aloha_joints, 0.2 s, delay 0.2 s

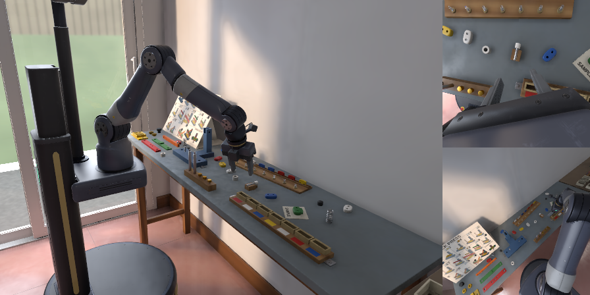R joints 61 47 69 24 66 -98, 394 -431 101, 32 17 -93, 45 -89 0, 60. Torso joints 413. Base. Camera -294 -1332 570, 52 79 -32, 84 -55 2
[1.061, 0.814, 1.196, 0.411, 1.150, -1.703, 0.54, 0.413, 0.000, 0.000, 0.000]

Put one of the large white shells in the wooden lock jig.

[0.892, 0.857, 1.214, 0.420, 1.283, -2.137, 0.54, 0.413, 0.000, 0.000, 0.000]
